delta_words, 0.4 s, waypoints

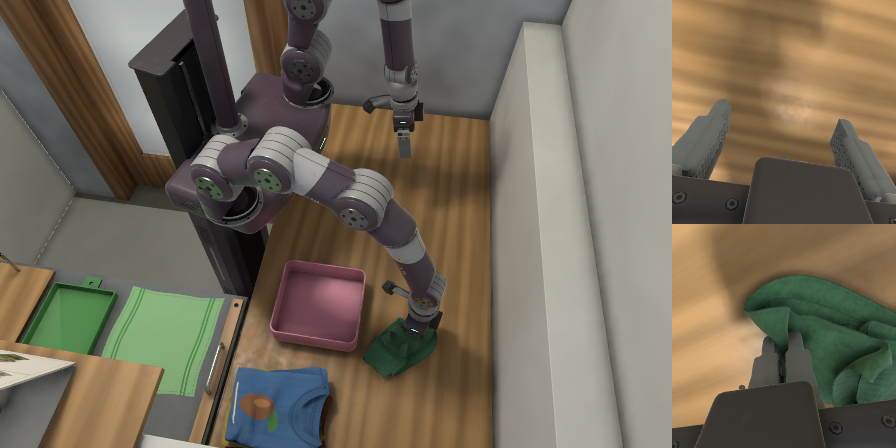R 185 1137 454, 1 100 0, -41 0 -91, 9. L 182 954 912, 18 98 -4, -18 -1 -98, 92. Base. Camera 1957, -1 83 56, 100 1 0

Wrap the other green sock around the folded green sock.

R left 2 down 3 near 1 tipaway 0 close 3 L right 0 B500500500
